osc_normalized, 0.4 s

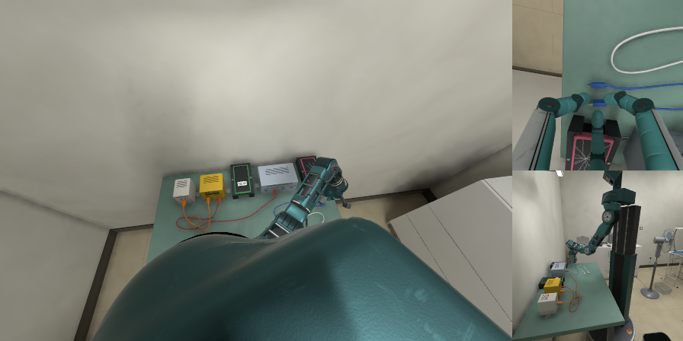R 149 -490 52, 0 0 -100, 77 64 1, 26, tips 0 -22 152, 18 10 152, -18 11 152. Base. Head -38 57. Camera 85 -43 783, 43 -33 -84, -61 -79 0

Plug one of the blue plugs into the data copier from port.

[-0.001, 0.000, -0.038, 0.000, 0.000, 0.000, 0.62, 0.000, 0.000, 0.000, 0.000, 0.000, 0.000, 0.000, 0.000, 0.000, 0.000, 0.000, 0.000, 0.000, 0.000]
